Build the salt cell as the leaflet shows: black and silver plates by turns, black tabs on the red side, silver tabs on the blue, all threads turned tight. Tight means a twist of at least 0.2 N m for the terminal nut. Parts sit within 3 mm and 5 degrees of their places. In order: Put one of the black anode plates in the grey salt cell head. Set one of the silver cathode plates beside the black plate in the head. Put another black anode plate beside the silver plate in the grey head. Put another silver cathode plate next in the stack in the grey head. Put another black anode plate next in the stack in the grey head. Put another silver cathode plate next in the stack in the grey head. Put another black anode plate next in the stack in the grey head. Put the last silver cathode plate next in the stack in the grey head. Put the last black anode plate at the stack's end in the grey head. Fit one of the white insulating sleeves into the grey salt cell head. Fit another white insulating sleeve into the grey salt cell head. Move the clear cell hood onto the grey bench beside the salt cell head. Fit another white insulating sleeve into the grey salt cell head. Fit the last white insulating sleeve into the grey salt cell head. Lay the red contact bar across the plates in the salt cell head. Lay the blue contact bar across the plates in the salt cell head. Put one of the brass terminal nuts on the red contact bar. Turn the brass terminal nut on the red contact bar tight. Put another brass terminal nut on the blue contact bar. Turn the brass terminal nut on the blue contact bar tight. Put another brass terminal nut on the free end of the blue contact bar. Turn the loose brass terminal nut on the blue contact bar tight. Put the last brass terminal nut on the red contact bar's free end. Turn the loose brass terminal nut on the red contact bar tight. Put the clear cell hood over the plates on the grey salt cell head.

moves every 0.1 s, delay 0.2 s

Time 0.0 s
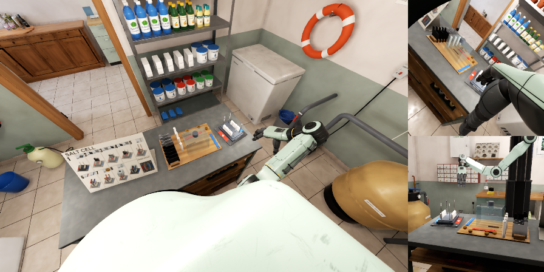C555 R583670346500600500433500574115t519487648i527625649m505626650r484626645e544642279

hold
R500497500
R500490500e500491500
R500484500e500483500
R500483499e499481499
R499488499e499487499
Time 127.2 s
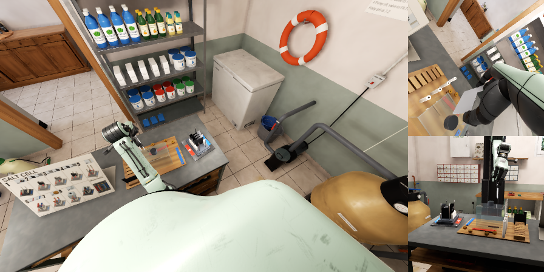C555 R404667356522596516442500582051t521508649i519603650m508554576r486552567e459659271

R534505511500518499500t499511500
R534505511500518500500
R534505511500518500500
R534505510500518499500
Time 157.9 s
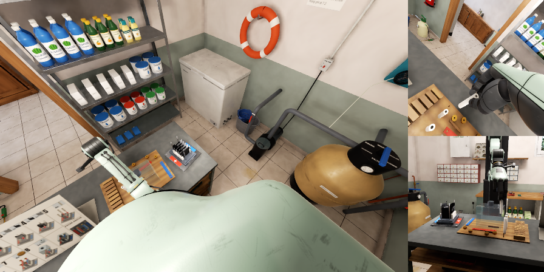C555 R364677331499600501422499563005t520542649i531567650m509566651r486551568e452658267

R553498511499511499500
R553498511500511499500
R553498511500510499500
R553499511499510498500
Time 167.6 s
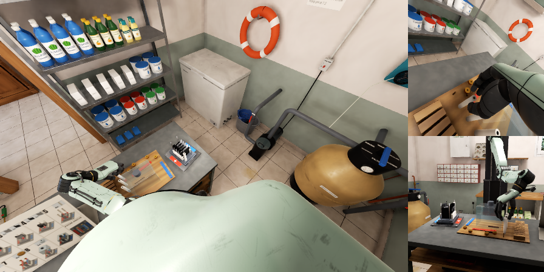C555 R360713319500600500541500591030t519532649i531581650m508581650r487549580e431649259

hold
Rt500502500i500497500m500498500
Rt500506500i500494500m500494500
hold
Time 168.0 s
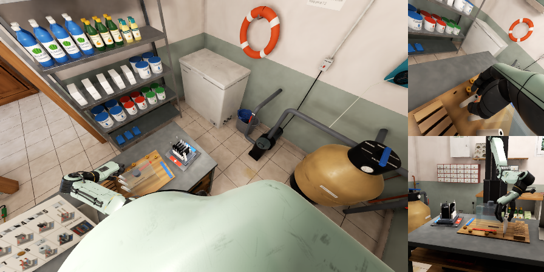C555 R360713319500600500541500591029t519532649i531580650m508580650r487549580e431649259

Rt500505500i500494500m500494500
Rt500504500i500494500m500494500
Rt500504500i500494500m500494500
Rt500504500i500494500m500494500
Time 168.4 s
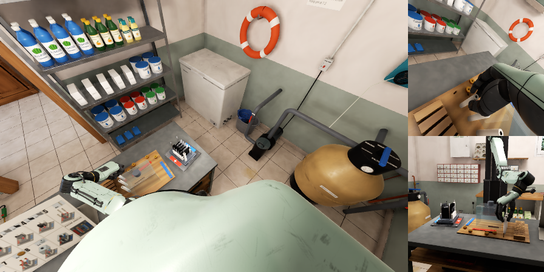C555 R360713319500600500541500591015t520539649i531573650m508573650r487549580e431649259

Rt500504500i500494500m500494500
Rt500499500i500493500m500494500
Rt500502499i499498499m500499499
Rt501507498i499498498m499498498r500500498
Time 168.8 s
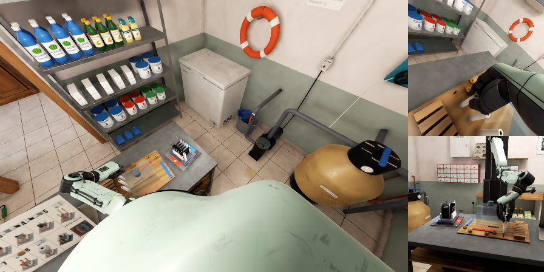C555 R360713319500600500541500591007t520540649i531566651m509567651r487549580e431649259

Rt501511497i499499498r500500496
hold
Ri499496499m500497499r500500496
Rr500500497
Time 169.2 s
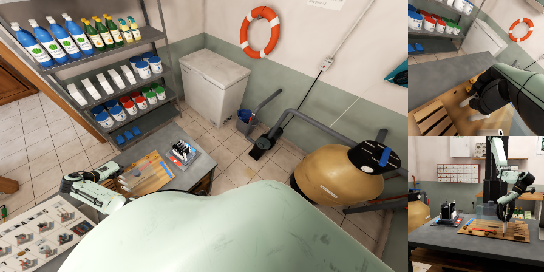C555 R360713319500600500541500591006t520543648i531567650m508567650r487549576e431649259

Ri499495498m500496498r500500497
Rt500507498r500501497
R500498500
R500487500r500501497
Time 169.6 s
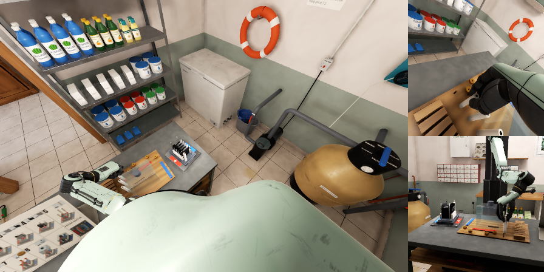C555 R360713319500600500541500591005t520543648i531567650m508567650r487549573e431649259

R500476501
R503472502t501507498i499496499r500501497
R507473504500499500500
R516479510
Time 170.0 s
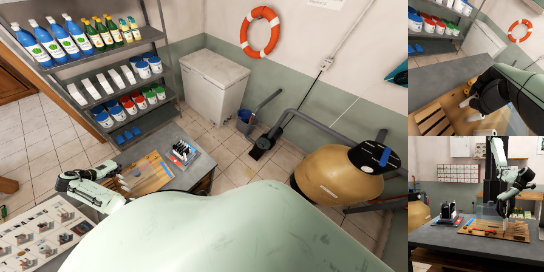C555 R361705320500600500541500591005t519542648i531567650m508567650r487550569e432649259

R525484517499499500500
R532487522499499500500
R536487524500498499500
R538486525
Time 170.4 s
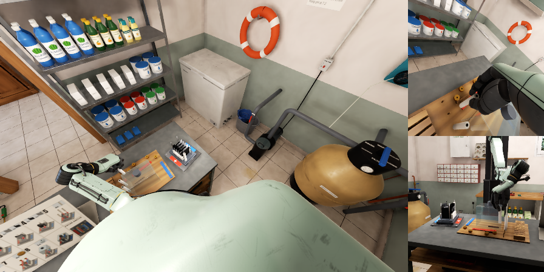C555 R370696326499600500540501592005t519542648i531567650m508567650r487551568e439654260

R538486526500499500500
R539486526500499500500
R540485526501498499500
R540485527
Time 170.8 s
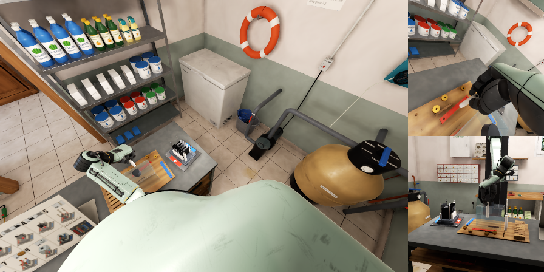C555 R388690338499600499537501593005t519542648i531567650m508567650r487551568e449658263

R540486526500499499500
R539486526500498500500
R539486526
R539485526500499499500
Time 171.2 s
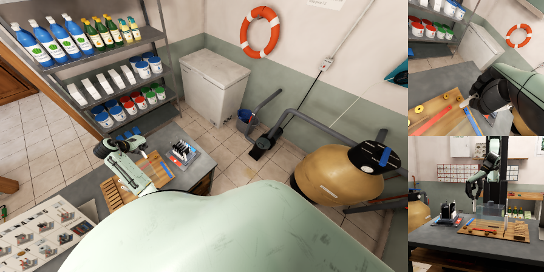C555 R405683350499600500534501594005t519542648i531567650m508567650r487551568e457660266

R539485526500498499500
R538485526
R538486525501499500500
R535487524501499500500
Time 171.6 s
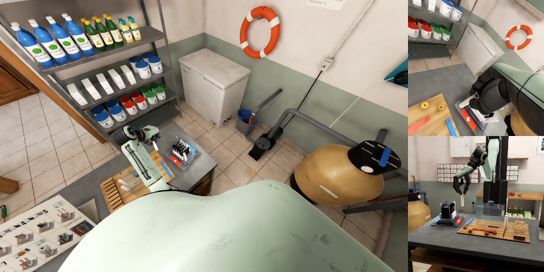C555 R421678360500600499532501595005t519542648i531567650m508567650r487551568e461660270

R532489521501499499500
R526495517501499499500
R519501512500499500500
R510502506
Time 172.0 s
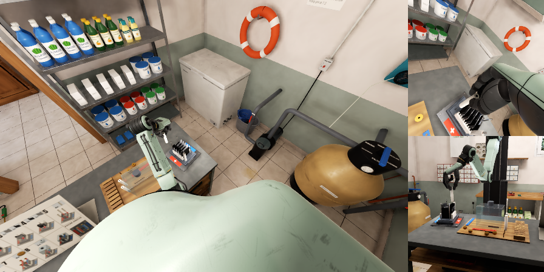C555 R437673371500600500530500595005t519542648i531567650m508567650r487551568e467659276

hold
hold
hold
R500504501
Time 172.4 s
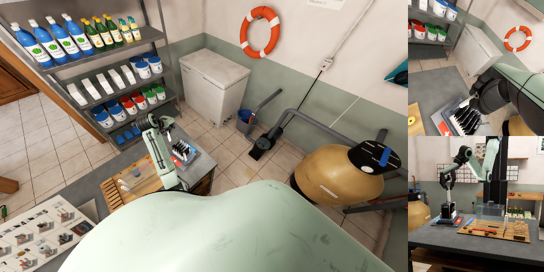C555 R439673372500600500530500595005t519542648i531567650m508567650r487551568e468659276

R501508501
R501509501
R500508500
R500507500
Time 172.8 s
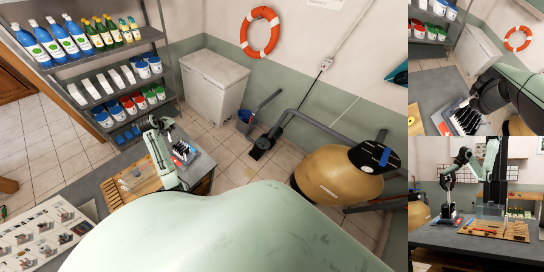C555 R440675373500600500530500595005t519542648i531567650m508567650r487551568e469659276

R500507500
R500504500
hold
hold
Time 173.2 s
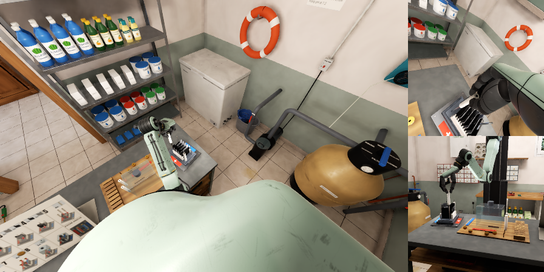C555 R440679373500600500530500595005t519542648i531567650m508567650r487551568e469660274

R499510499
R499520498
R499527497
R500532497t500507498i499495498m500498499r500501499
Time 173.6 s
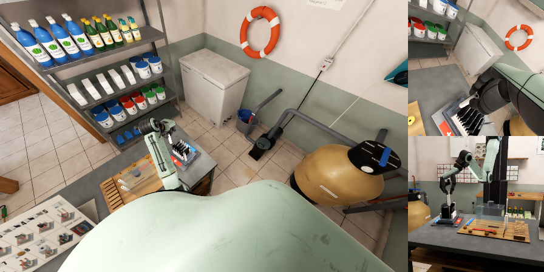C555 R439683373500600500530500595005t520543648i531567650m508566649r487551568e470661273

R500535498
R500534499
R500530500
R500523500
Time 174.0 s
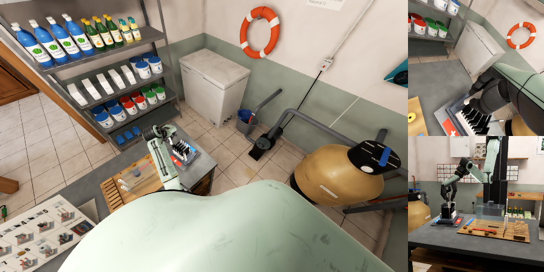C555 R439696372500600500530500595005t519542648i531566650m508567649r487552567e472663268

R500519499
R500515499t501506499i499497499m500498500
R500509500t500502500i500499500m500499500
Rt500499500i500501500m500500499
